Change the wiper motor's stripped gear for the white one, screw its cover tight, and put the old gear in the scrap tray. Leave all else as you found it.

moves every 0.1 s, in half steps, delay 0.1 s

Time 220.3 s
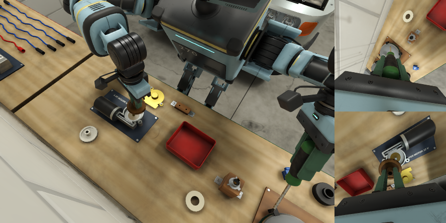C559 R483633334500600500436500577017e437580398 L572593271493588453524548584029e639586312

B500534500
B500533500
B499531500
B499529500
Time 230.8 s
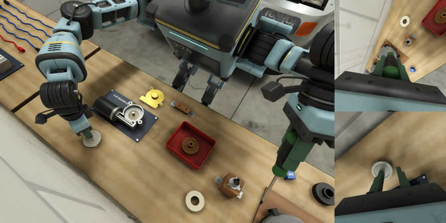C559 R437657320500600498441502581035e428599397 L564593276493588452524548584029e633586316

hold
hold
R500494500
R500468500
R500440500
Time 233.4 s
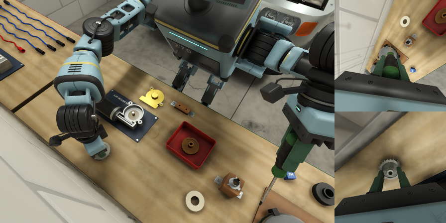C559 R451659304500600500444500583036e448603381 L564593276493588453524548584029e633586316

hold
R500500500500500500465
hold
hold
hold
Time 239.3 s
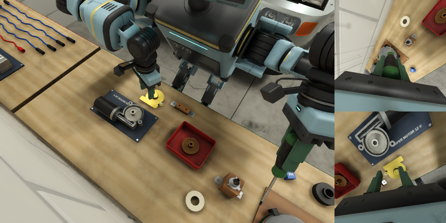C559 R491643357499600500443500582045e429581404 L564593276493588453524548585029e633586316

R534502543
R519500524
R506500508
hold
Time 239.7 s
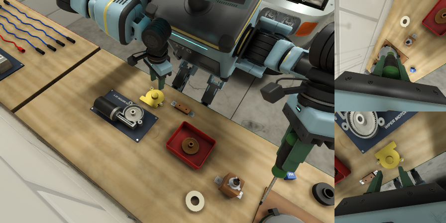C559 R498643367500600500442500582045e430580403 L564593276493588453524548585029e633586316

hold
hold
R489526491e496508499
R481554486499498502500
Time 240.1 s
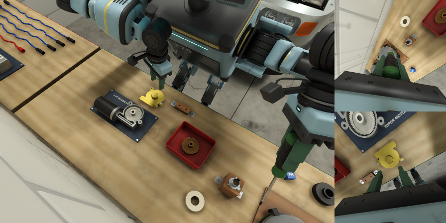C559 R498643367500600500442500582045e430580403 L564593276493588453524548584029e633586316

R484568488
R494566495
R500552500
R502536501
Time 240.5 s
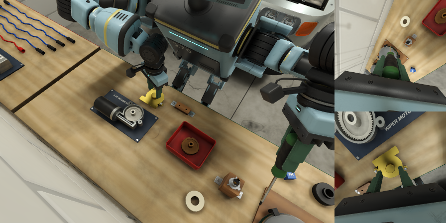C559 R495656365500600500442500581045e428586401 L564593276493588453524548585029e633586316

R500518500
hold
hold
hold
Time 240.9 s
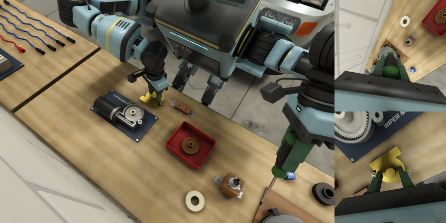C559 R495661365500600500442500581045e428589400 L564593276493588453524548584029e633586316

R500500500500500500460
R500500500500500500460
R500500500500500500462
hold
hold
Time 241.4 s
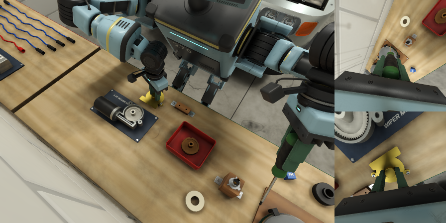C559 R495661365500600500442500581028e428589400 L564593276493588453524548584029e633586316

hold
R500470500
R498438499e502462515
R492420488
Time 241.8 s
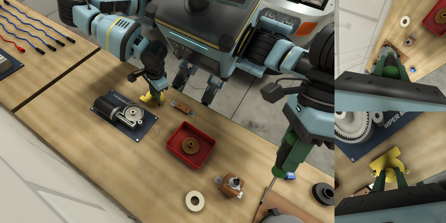C559 R495659365499600500442500581028e428588401 L564593276493588453524548585029e633586316

R481422473
R461446444
R444476421
R439498415e499516492
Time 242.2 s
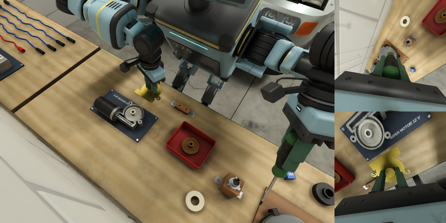C559 R491643358500600500442500581028e428582404 L564593276493588453524548584029e633586316

R444508421e506512487
R456508438
R469506457497498503500
R483504477
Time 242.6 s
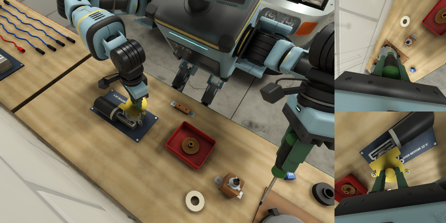C559 R479644342500600500442500581028e429585401 L564593276493588453524548585029e633586316

hold
hold
hold
hold
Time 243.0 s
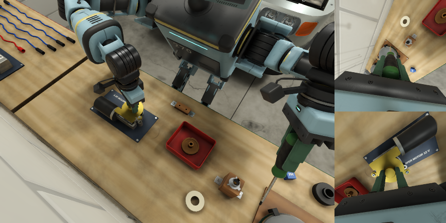C559 R477644339499600499441500581028e429586400 L564593276493588453524548584029e633586316

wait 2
R501510498500502500500
R503520497
R500520500
R497512503
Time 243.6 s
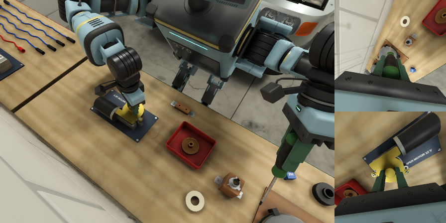C559 R477647338499600499442500581028e430587400 L564593276493588453524548584029e633586316

R496512502
R500514500
R500516500
R500516500
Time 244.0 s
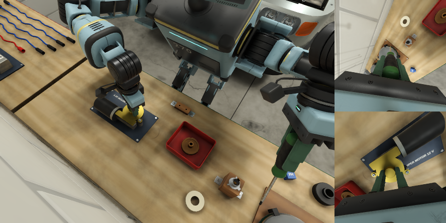C559 R477650339499600499442500581028e429589400 L564593276493588453524548584029e633586316

R500510500
R500504500
hold
hold
hold
R500500500
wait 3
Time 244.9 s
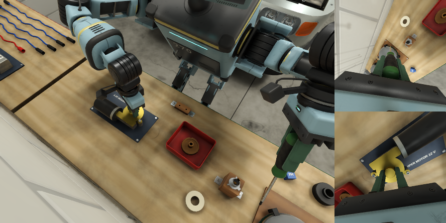C559 R477651339499600499442500581028e429590400 L564593276493588453524548584029e633586316

R500500500500500500518 L471502517504506495500
L440506538509512492500
L414510555514516491500
R500496500 L402510563515520489500e424464481
